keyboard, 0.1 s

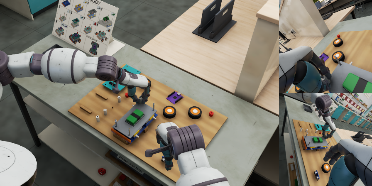R 86 915 593, 0 100 0, -12 0 99, 85, tips 21 6 153, 34 110 155, 9 111 155. L -2 1049 959, 8 100 1, -93 8 -37, 1, tips 21 -47 153, 34 -69 155, 9 -67 154. Base. Camera 1905, 0 72 69, 100 0 0

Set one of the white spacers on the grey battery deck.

R> x1 L> x1 thumb -1 3 1 index 1 -4 2
